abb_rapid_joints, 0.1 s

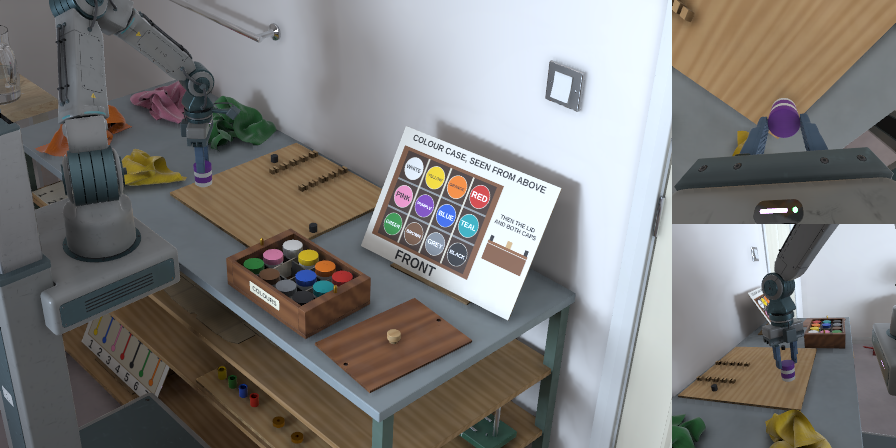R joints -66 39 -51 120 46 43 29, 445 186 890, 0 0 -100, -69 -72 0, 43. Torso joints 522. Base. Camera -776 -1735 2108, 56 64 -53, 76 -65 0
MoveAbsJ [-66.3,38.8,-50.8,120.3,45.7,42.8,29.4], vmax, fine, tool0;
g_MoveTo 43.0;
Set_torso [521.5];
Set_base [0.0,0.0,0.0];

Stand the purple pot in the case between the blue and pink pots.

MoveAbsJ [-68.2,33.3,-56.7,122.5,39.9,45.5,29.5], vmax, fine, tool0;
g_MoveTo 37.0;
